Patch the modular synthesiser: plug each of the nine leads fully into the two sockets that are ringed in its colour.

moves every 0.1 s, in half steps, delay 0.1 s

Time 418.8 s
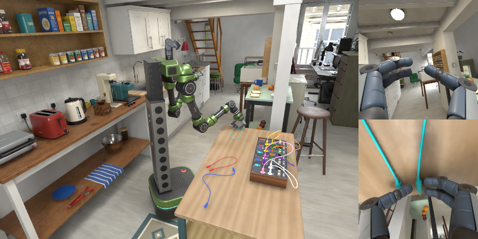C523 R628717697511599510415505553020t500481629i512519630m488518631e535689657 L550606838549449571587522456021t500520630i512482631m488482631e477694755

R498514498
R498514498
R498516498i500500501
R498500498
hold
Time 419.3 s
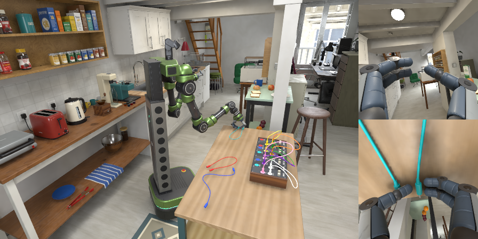C523 R627718697512599510415505553020t500481629i512518629m488518631e535689657 L549606838549449571587522456021t500520630i512482631m488482631e477694755

Rt500499501i500501503
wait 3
R500504496500500500500i500502502
R500506496
hold
Ri500502502
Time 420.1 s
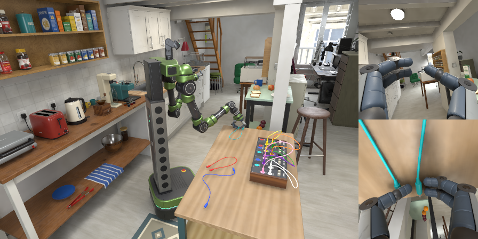C523 R628718697511599510415504553021t500480630i512518630m488518631e535689657 L550606838549449571587522456021t500520630i512482631m488482631e477694755

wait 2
Rt500506500i500496501m500495500
hold
Rt500506500i500495501m500495500
Rt500505500i500495501m500495500
Rt500505500m500495500
Rt500503500i500495501m500498500
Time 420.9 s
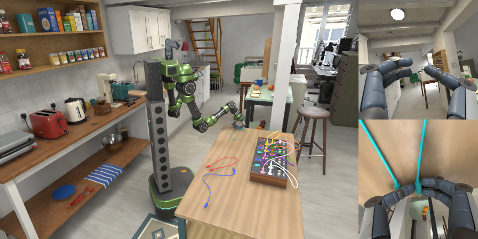C523 R628718697511599510415504553008t500487630i512513630m488512631e535689657 L550606838549449571587522456021t500520630i512482631m488482631e477694755

Rt500505497i500497499m500497498
Rt500513490i500491494m500490493
Rt500521482i500485490m500483489
Rt500521482i500483489m500482488
R498500498t500519485
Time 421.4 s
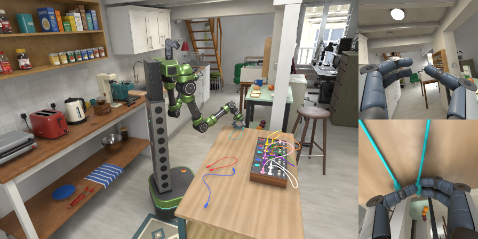C523 R628718697511599510415504553002t500492626i512511629m488511630e535689657 L550606838549449571587522456021t500520630i512482631m488482631e477694755

R498492498
R498482498
R498470498t500517487i500484490m500483489
R498462498t500514491i500486493m500486492
R498458498t500512492i500488493m500487492
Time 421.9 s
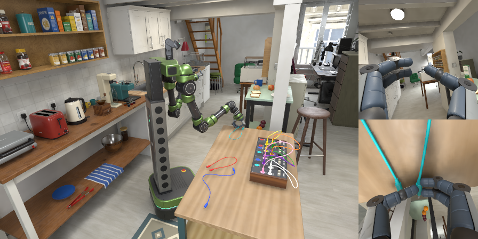C523 R627715697511599510415504553002t500492626i512511630m488511630e536689658 L550606838549449571587522456021t500520630i512482631m488482631e477694755

R500460498
R500464498
R498474496
R498484496
hold
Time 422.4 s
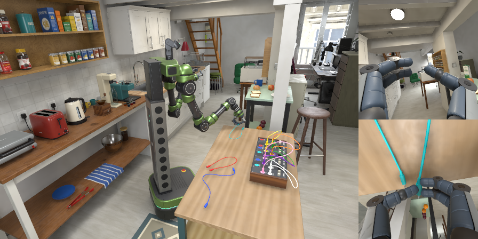C523 R627708697511599510415504553002t500492626i512512630m488511630e537688659 L550606838549449571587522456021t500520630i512482631m488482631e477694755

hold
hold
R496476484
R493452466
R491420446
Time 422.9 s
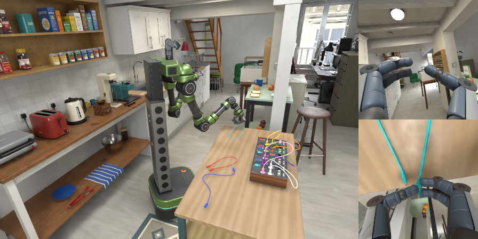C523 R627705695511599510415504553002t500492626i512512630m488511630e538688659 L550606838549449571587522456021t500520630i512482631m488482631e477694755

R488406432502502498500
R488410432510508492500
R486428436520516489500t500514490i500486492m500485491
R486444438532526485500
R486452436544534483500t500512492i500487493m500487492
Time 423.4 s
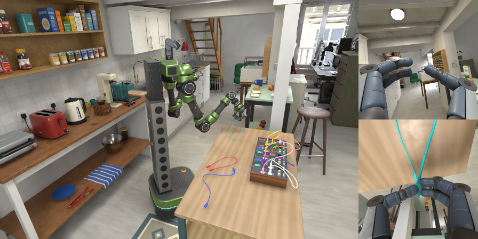C523 R625688683518597518420504559002t500492626i512511630m488511630e538688654 L550606838549449571587522456021t500520630i512482631m488482631e477694755

R484454424552542483500
R482456414558548483500
R480458403562554486500
R479464397564556490500
R477468393564558492500
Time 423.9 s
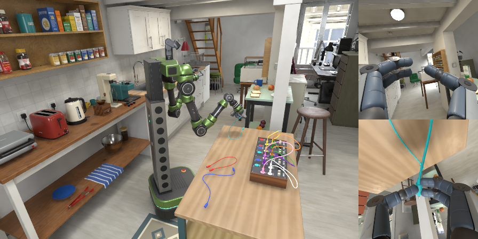C523 R622679667539581545443483580002t500492626i512511630m488511630e530692644 L550606838549449571587522456021t500520630i512482631m488482631e477694755

R475472391564560494500t500514491i500487492m500486492
R475476391564562496500t500515489i500485491m500484490
R473478391562562498500t500517487i500483489m500483489
R473480391562562498500t500518486i500482489m500482488
R471482391562562500500
